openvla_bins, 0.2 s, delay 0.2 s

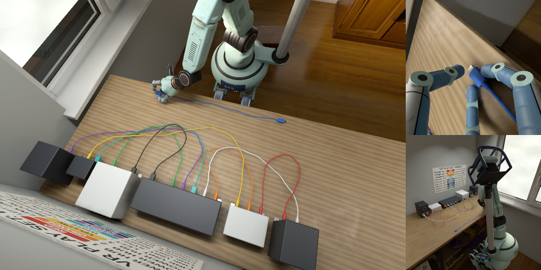R -218 -216 1046, -66 10 74, 69 46 56, 28, tips 0 -23 147, 19 10 146, -19 9 146. Base. Camera 1649, -6 -41 -91

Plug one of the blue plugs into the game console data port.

128 128 128 128 128 128 32 128 129 128 127 127 127 129 126 127 128 128 128
